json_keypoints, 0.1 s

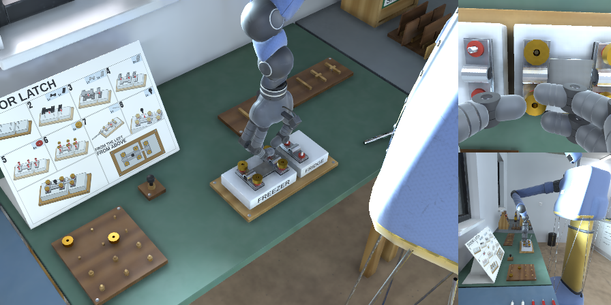R 498 -185 78, 0 0 -100, 37 93 0, 10, tips 0 -20 159, 15 9 160, -15 17 161. Base. Camera 49 766 1111, 36 -61 -71, -86 -52 1
{"arm": {"points": [498.1, -185.2, 197.8, 492.4, -198.7, 77.7, 503.7, -170.7, 77.9], "thumb": [0.0, -19.7, 159.2], "index": [15.2, 8.5, 159.6], "middle": [-15.2, 17.5, 160.6]}, "base": [0.0, 0.0, 0.000]}

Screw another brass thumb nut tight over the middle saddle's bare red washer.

{"arm": {"points": [500.8, -185.0, 196.5, 493.5, -191.2, 76.5, 508.1, -177.6, 76.6], "thumb": [0.0, -13.0, 155.6], "index": [15.2, 6.3, 158.8], "middle": [-15.2, 11.1, 157.7]}, "base": [0.1, -0.1, 0.000]}
